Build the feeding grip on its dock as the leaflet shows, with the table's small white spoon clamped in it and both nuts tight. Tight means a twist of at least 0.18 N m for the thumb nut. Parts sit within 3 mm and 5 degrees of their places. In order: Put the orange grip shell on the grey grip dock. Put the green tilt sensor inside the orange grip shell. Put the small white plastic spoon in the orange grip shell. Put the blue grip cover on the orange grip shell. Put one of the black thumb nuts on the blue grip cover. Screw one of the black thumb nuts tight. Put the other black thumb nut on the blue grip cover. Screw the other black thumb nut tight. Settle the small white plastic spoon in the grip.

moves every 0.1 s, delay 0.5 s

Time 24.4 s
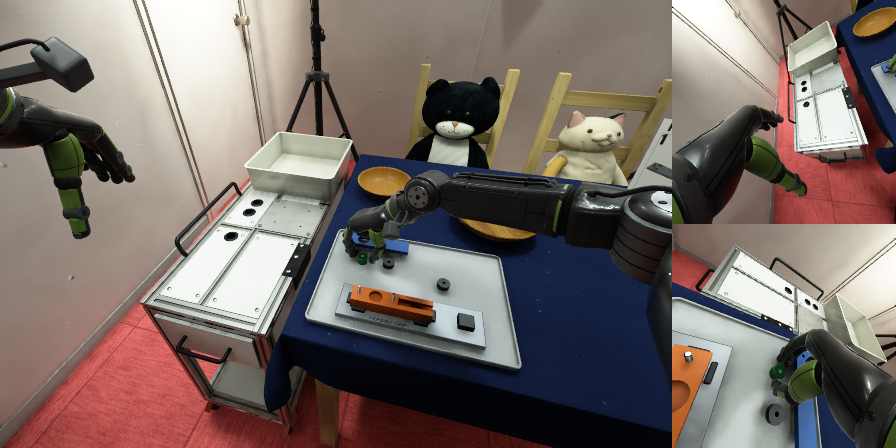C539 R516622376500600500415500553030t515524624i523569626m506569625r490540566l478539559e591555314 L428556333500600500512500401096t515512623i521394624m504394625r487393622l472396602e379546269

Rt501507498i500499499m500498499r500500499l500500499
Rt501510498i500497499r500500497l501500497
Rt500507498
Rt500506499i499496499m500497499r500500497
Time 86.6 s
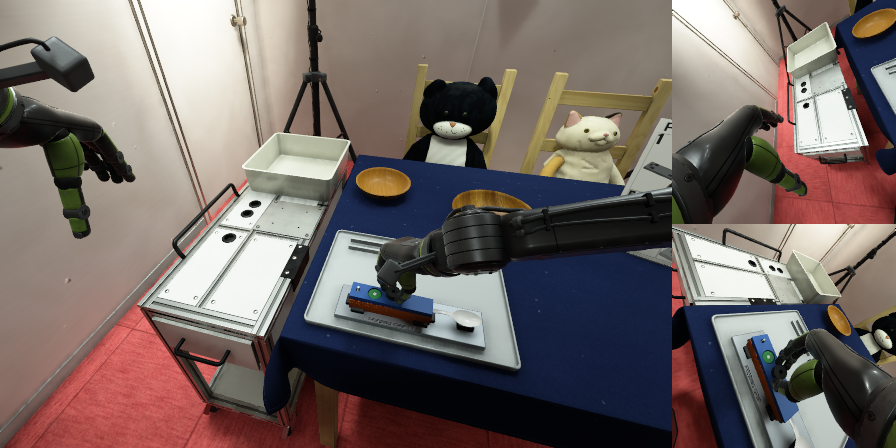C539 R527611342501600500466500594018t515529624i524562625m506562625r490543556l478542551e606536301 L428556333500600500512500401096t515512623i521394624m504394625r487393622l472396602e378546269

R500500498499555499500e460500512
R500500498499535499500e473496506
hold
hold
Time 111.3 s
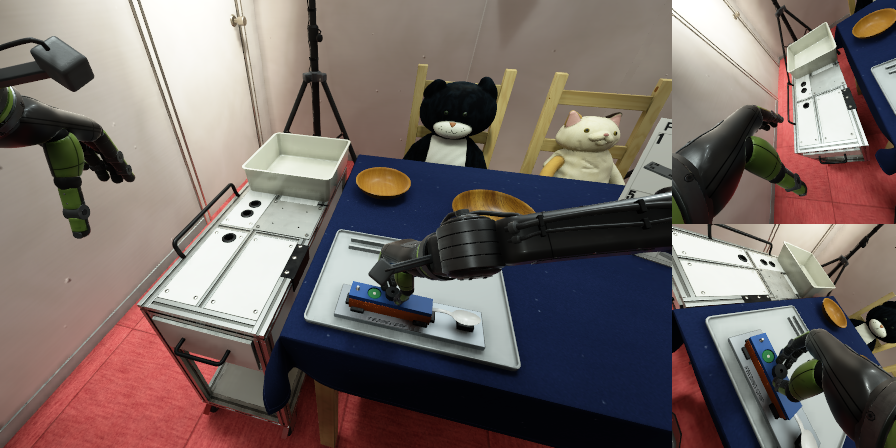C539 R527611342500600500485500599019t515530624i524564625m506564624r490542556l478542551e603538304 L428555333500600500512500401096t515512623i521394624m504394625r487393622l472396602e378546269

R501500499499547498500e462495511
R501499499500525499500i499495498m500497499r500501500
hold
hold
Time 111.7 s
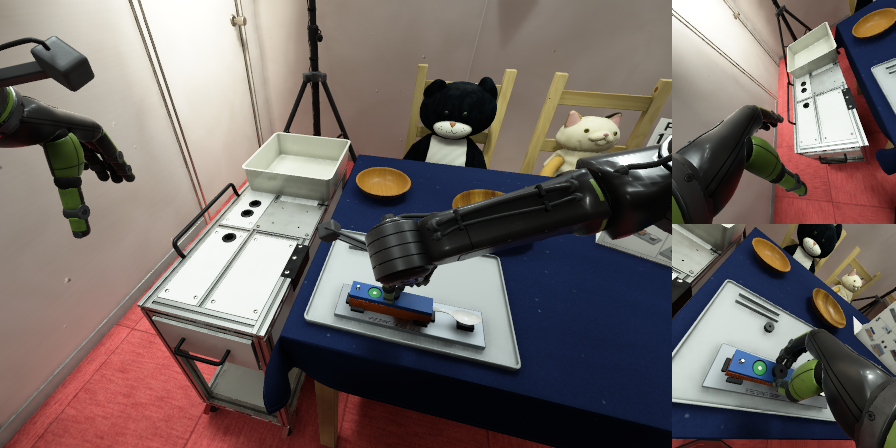C539 R527611342499600502565499576019t515530624i524564625m506564624r490542556l478542551e583538316 L428556333500600500512500401096t515512623i521394624m504394625r487393622l472396602e379546269

hold
hold
R500499499500499499500t504510498
R500499499500496500500t502504499i500498499m500498499
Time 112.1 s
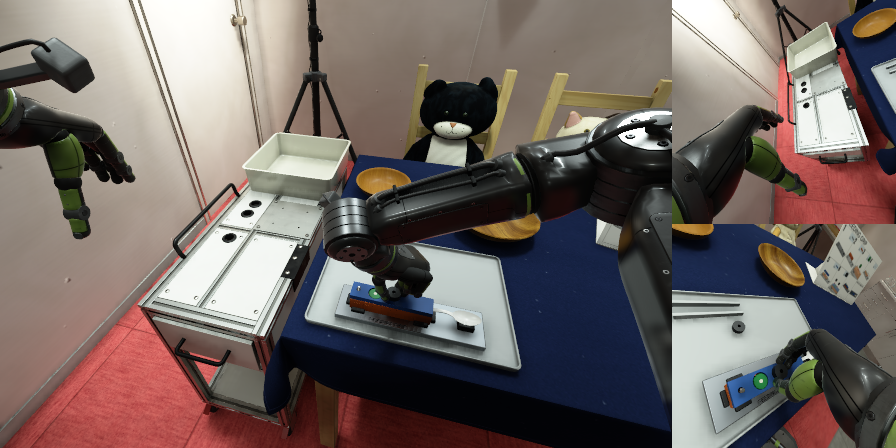C539 R527611342500600502591499542019t514530624i523563625m506564624r490543556l478542551e574537318 L428556333500600500512500401096t515512623i521394624m504394625r487393622l472396602e379546269

R501499499500487500500t500499500i500501500m500501500
R501498500500477500500t500497500i500502500m500502500
R501498500500464500500t499496500i500503500m500504500e523492491
R502499499500453501500
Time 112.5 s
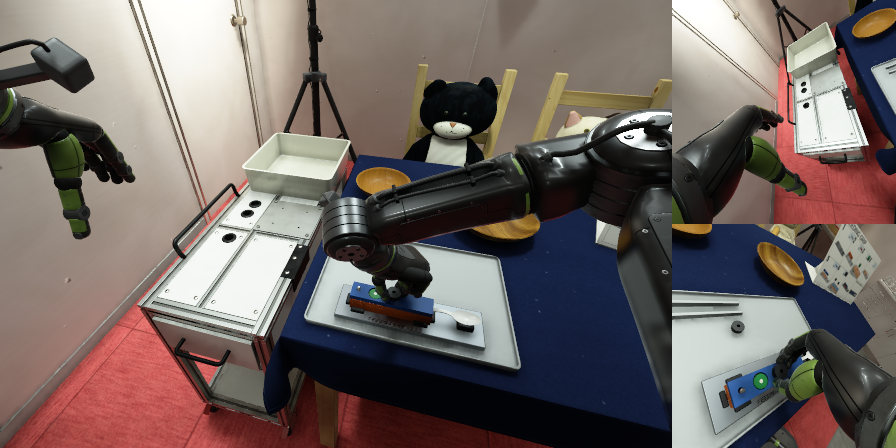C539 R527611342501600502590498543019t514530624i524564625m506564624r490543556l478542551e574537318 L428556333500600500512500401096t515512623i521394624m504394625r487393622l472396602e379546269

R502499499500447501500t500497500m500502500r500499501l500499501e542495480
R501499499500446500500i500502500r500500503
R501499499500446500500t501498500r500498506l501498505e547502472
R501499499500447501500i500502501m500501501r500499504l501499504
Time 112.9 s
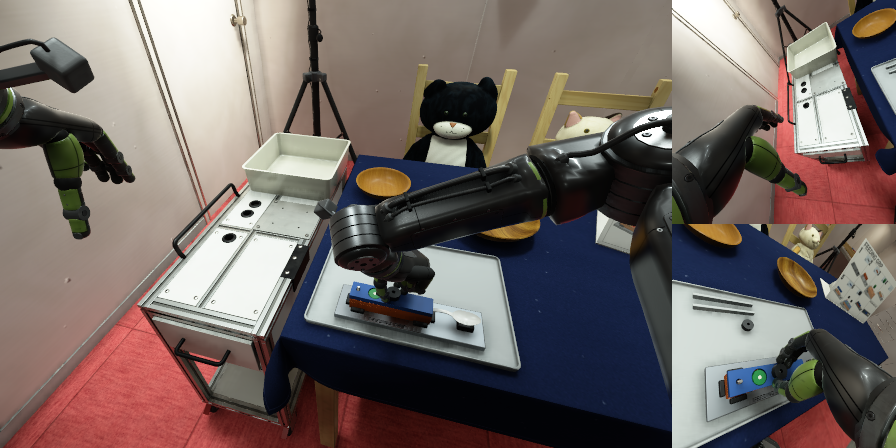C539 R527611342501600501571498571024t514527624i524566625m506567625r490543556l478542551e579535316 L428556333500600500512500401096t515512623i521394624m504394625r487393622l472396602e379546269

R501498499501451501500r500498506l501498504e535503473
R501499499500456501500r500499505l500500504e522494479
R500499500500461501500r500499503l500500504
R500498501500468501500r500500502e504490492
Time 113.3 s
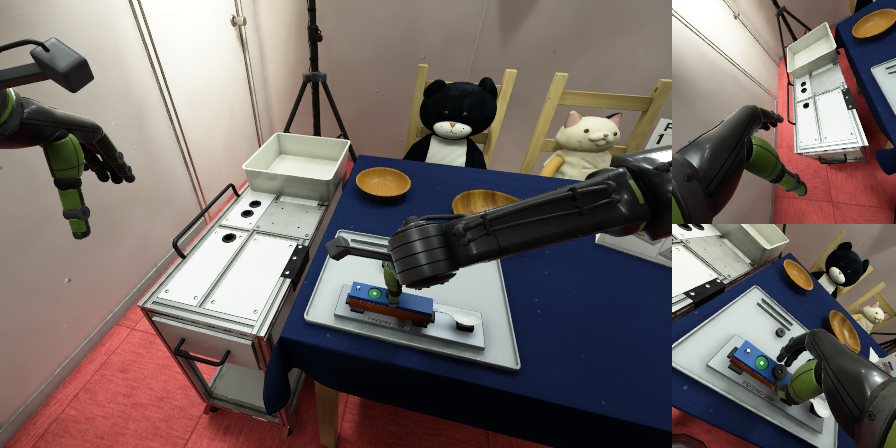C539 R527611342501600500509500600029t514525624i524568625m506569624r490543558l478541552e593534310 L428556333500600500512500401096t515512623i521394624m504394625r487393622l472396602e379546269

R501498500500473501500
R501498500500475501500e505508498
R501499500501478501500
R501499500501487501500
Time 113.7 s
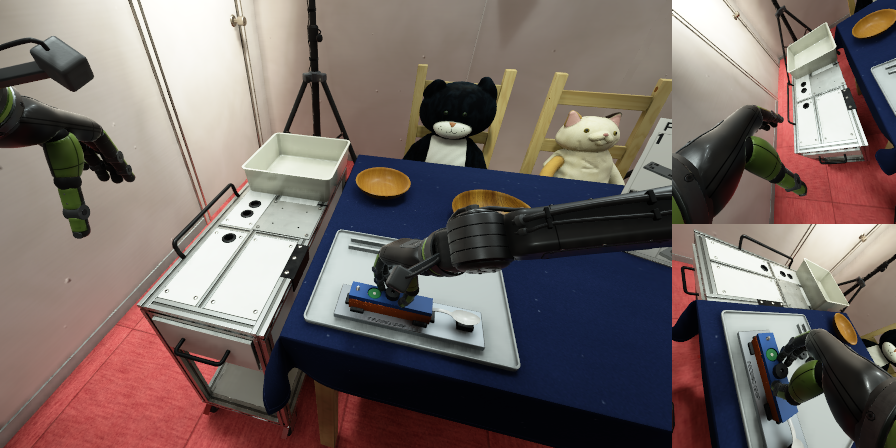C539 R528611342502600500442501582031t514524624i524570626m506570625r490540565l478539558e607533299 L428555333500600500512500401096t515512623i521394624m504394625r487393622l472396602e378546269

hold
hold
hold
hold
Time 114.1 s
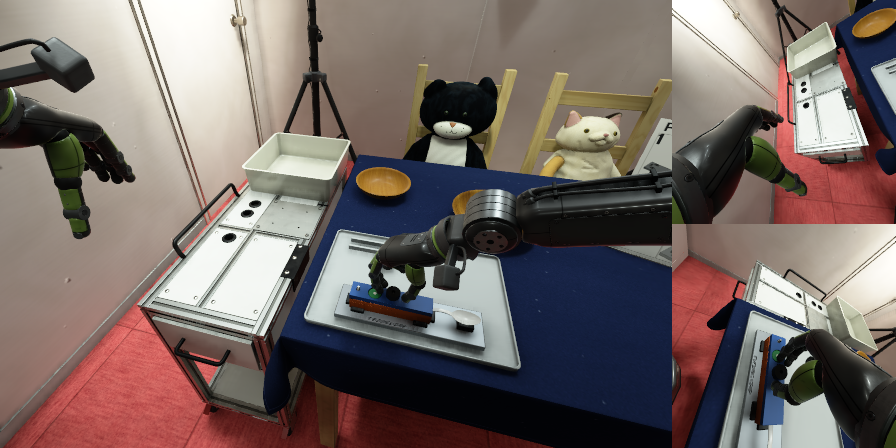C539 R528611342501600500415501553031t514524624i524570626m506570625r490540566l478539559e610532297 L428556333500600500512500401096t515512623i521394624m504394625r487393622l472396602e379546269

Rt501501501i500497500m500497500
Rt501509501i500494500m500495500
Ri500494500m500495500
Rt500506500i500494500m500495500
Rt500503499i500498500m500499500
Rt500511496i499495498m500495498r500500499l501500499
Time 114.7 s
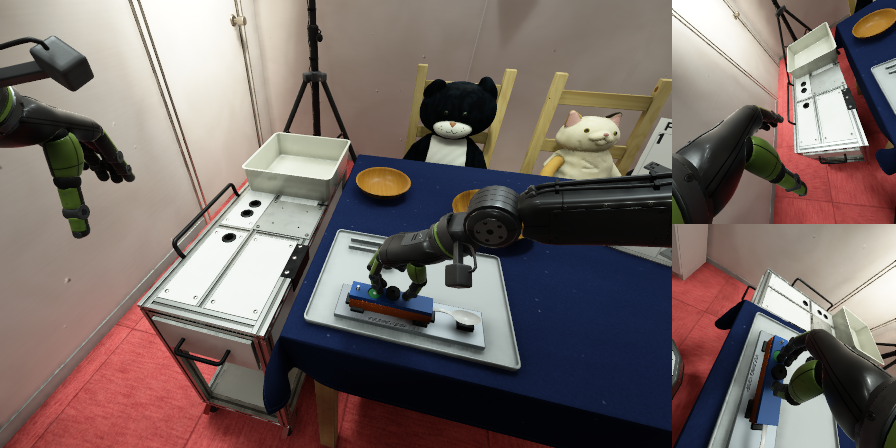C539 R528611342500600500411500546031t514524624i524570626m506570625r490540566l478539559e611535297 L428555333500600500512500401096t515512623i521394624m504394625r487393622l472396602e379546269

Rt501518494i498492497m500493496r500500497l501500497e500504501
R500500499500508499500t502521493i498490497m500491496e502505500
R501500499499519499500t502521493i498489497m500491496r500500497e502507500
R501500499500526500500t502521493r500500497l501501498e503512500
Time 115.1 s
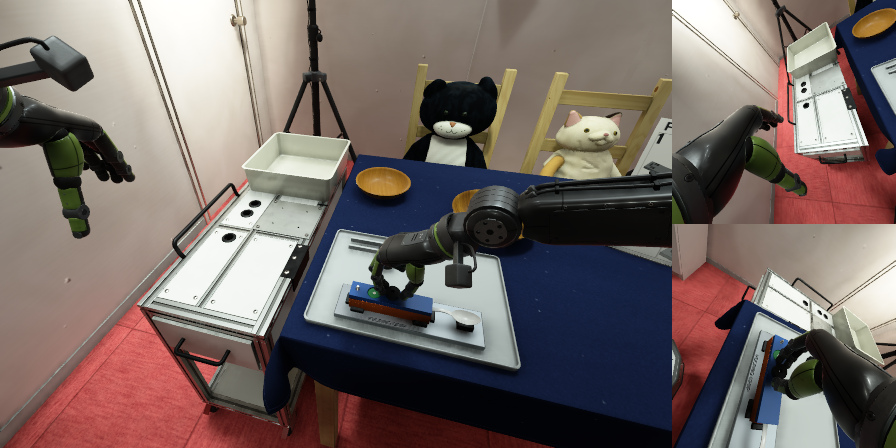C539 R528611342500600500411500546021t515529625i524565626m506565626r490540566l478539559e611535297 L428555333500600500512500401096t515512623i521394624m504394625r487393622l472396602e379546269

R501500499500530500500l501501498e504520502
R501500500500537499500t505521493m499490496r500500497l500500498e500528508
R501499501501543499500r500500497l500500498
R501499500501547500500
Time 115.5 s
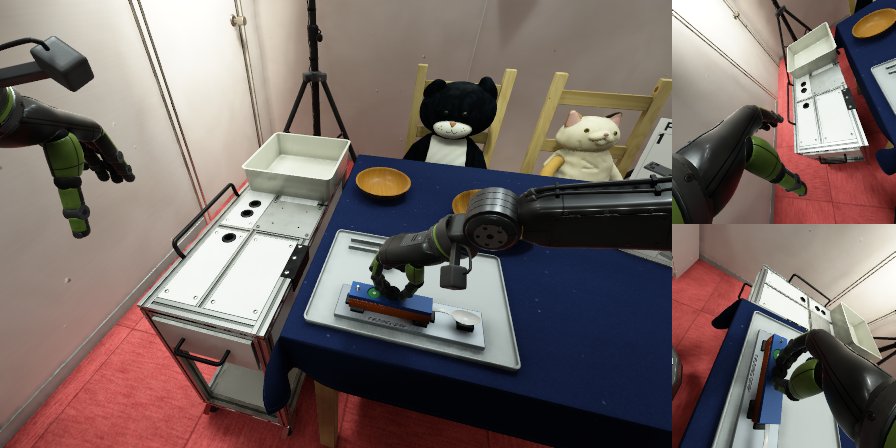C539 R528611342501600500416501554018t515531624i524564625m507564625r490540563l479539557e611536296 L428555333500600500512500401096t515512623i521394624m504394625r487393622l472396602e379546269

R501500500501549500500t507521493r500501497l500501498
R501500500500551500500
R501499499500549500500t510520493l500501498e457496528
R501499499500532499500
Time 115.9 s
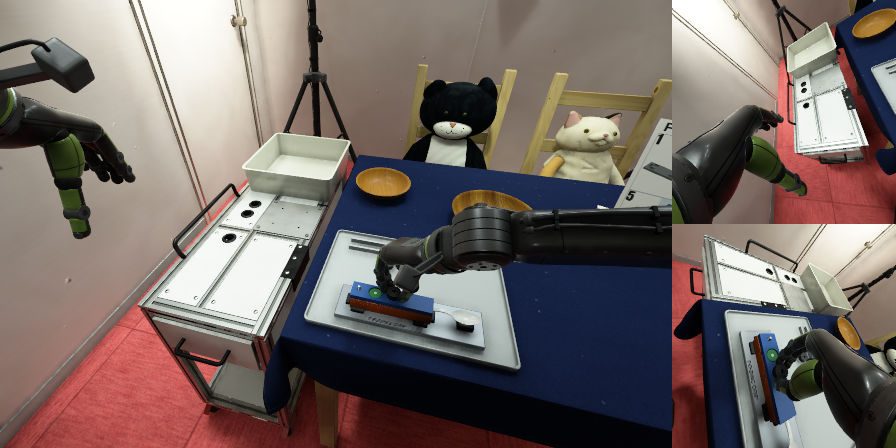C539 R528611342501600500451501587017t512531624i524563625m507565625r490540560l479540555e612544298 L428556333500600500512500401096t515512623i521394624m504394625r487393622l472396602e379546269

R502499499500513499500t513520493i498492497r500501499l500501499
hold
Rt515520493r500502499
hold
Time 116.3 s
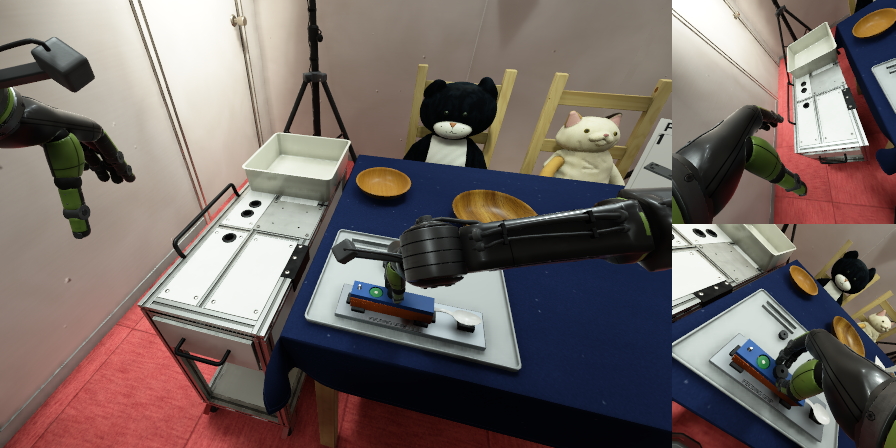C539 R527611342500600501521499598017t509532624i524562625m507565625r490541557l478541552e600547309 L428556333500600500512500401096t515512623i521394624m504394625r487393622l472396602e379546269

Rt515521493m499488495
hold
hold
R502499499500497499500t499511497i499496499m500492498
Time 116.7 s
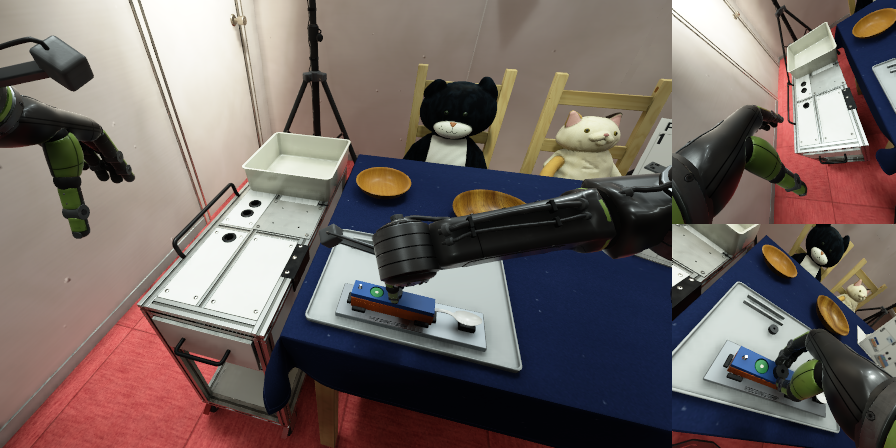C539 R527611342500600501539499592017t509532623i524562625m507566625r490542556l478542551e593546313 L428555333500600500512500401096t515512623i521394624m504394625r487393622l472396602e379546269

R502499498500493499500t493497501i501501501m500500501
Rt492489502i501506501m500505501
Rt492488502i501508501m500507501
Rt492486502i500510501m500509501r500499501l500500501
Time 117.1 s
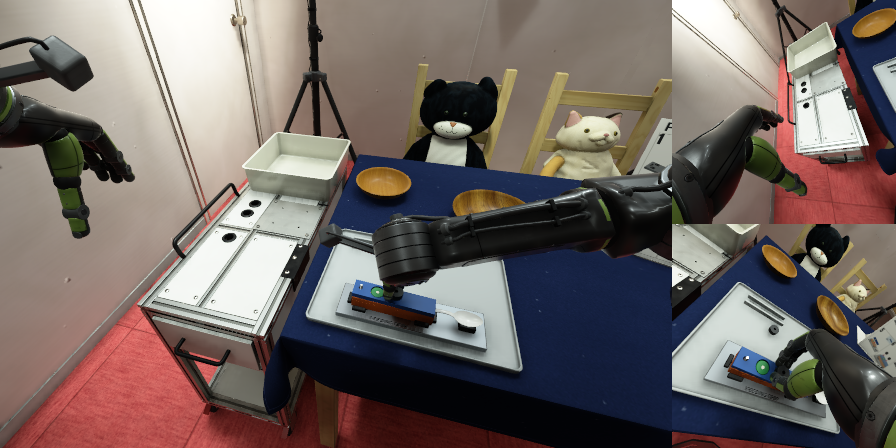C539 R527611342501600501539499592011t524536623i523559624m506564624r490543556l478542551e593545313 L428555333500600500512500401096t515512623i521394624m504394625r487393622l472396602e379546269

Rt490486502i500508501m500505501r500498504l501498503
Rt489488501m500502500l501497504
R501499499500499501500t495496500i500503500r500499507l500499504
R500497499t499501500i500501500r500499505l500499502
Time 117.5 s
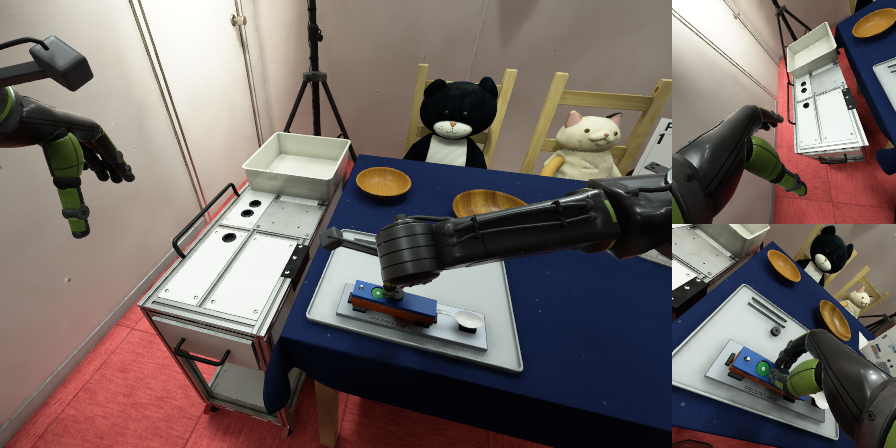C539 R527610342501600502534498594012t525536623i523560624m506565625r490543556l478542551e593545312 L428555333500600500512500401096t515512623i521394624m504394625r487393622l472396602e379546269

R500489500t501503500r500499504l500500502
R500482501500498500500
R501483506500489500500r500500502l500500502e510489492
R502488512500479500500
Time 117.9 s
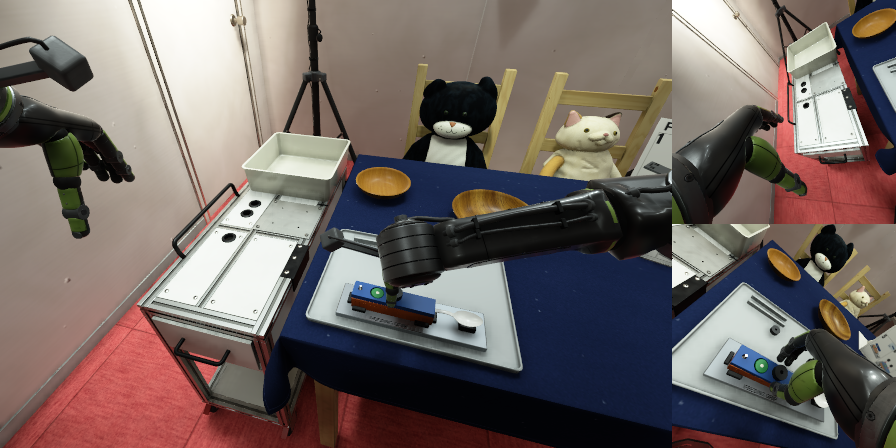C539 R528611342501600501534498594034t514521625i523569625m506571626r490541560l479539554e593545312 L428555333500600500512500401096t515512623i521394624m504394625r487393622l472396602e379546269

R503493521500469501500l500500502
R504496527500462501500
R505498529500459501500e523505482
R505499529500459501500l501500501e515500487
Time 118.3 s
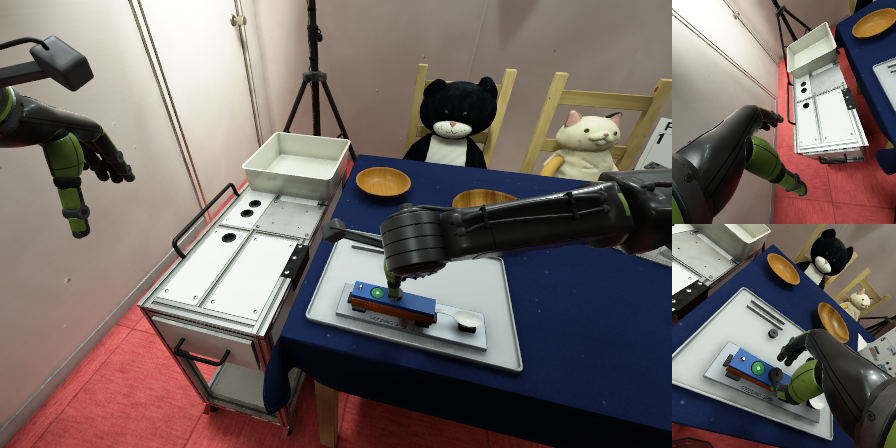C539 R528606342501600501530499595032t515523624i523570625m506571625r490540564l478539557e595544311 L428555333500600500512500401096t515512623i521394624m504394625r487393622l472396602e379546269

R504500527501462501500e506499494
R503500525501467501500e501504500
R503503522501469501500
R503507520501468501500
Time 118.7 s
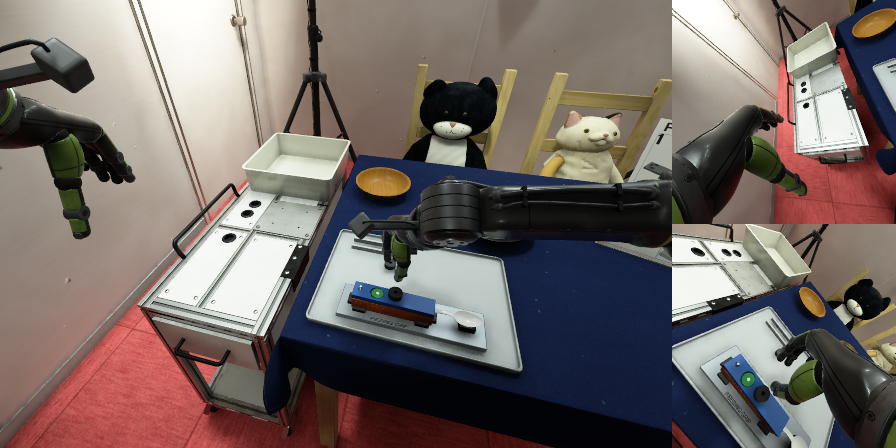C539 R529604354501600500475501597032t515523624i523570625m506571625r490540566l478539559e606544303 L428556333500600500512500401096t515512623i521394624m504394625r487393622l472396602e378547269

R503512519501468500500e489531513
R503518515501465500500e483542516
R503525510500461500500e477540516
R501523505500466500500e475527516
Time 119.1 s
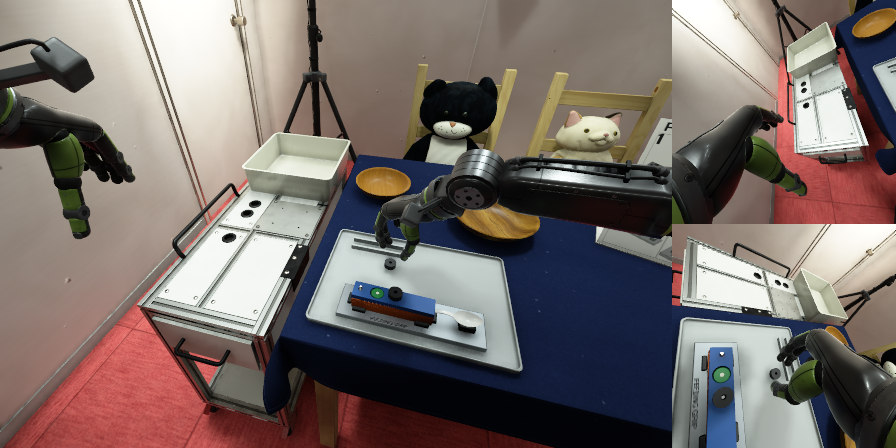C539 R530604364501600500435501576032t515523624i523570625m506571625r491540566l479539559e608544302 L428556333500600500512500401096t515512623i521394624m504394625r487393622l472396602e379547269

R500515502501476501500e481513511
R500510499501486500500
hold
hold
